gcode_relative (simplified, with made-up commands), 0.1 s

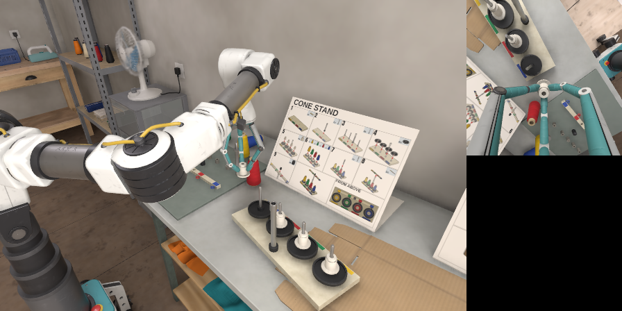R 561 -409 165, 0 0 -100, -35 94 0, 18, tips 0 -17 199, 13 7 199, -13 7 199. Base. Camera 73 -961 630, 55 67 -50, 75 -66 -6

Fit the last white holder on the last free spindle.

G91 G1 X1.8 Y-12.9 Z-1.0 A0.0 B0.2 C0.0 S3.7
